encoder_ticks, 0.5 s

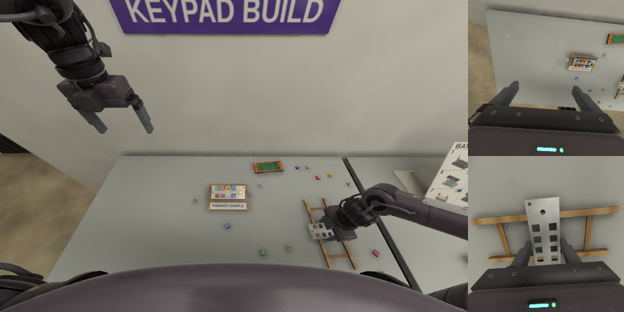R joints 77 86 -118 118 -53 -18 21, 289 -371 22, 0 0 -100, -100 -9 0, 57. L joints -17 141 35 108 -78 48 137, 432 275 432, 0 0 -100, 0 -100 0, 110. Torso joints 850. Base. Head 0 51. Camera 130 -1 695, 62 0 -78, 0 -100 0
2929,3023,702,3385,1449,1838,2285,57,1855,3654,2441,3279,1159,2590,3610,110,850,0,0,2048,2048,2632

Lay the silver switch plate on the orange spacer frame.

2965,2986,754,3402,1356,1862,2363,53,1853,3655,2440,3277,1160,2590,3609,110,850,0,0,2048,2049,2632
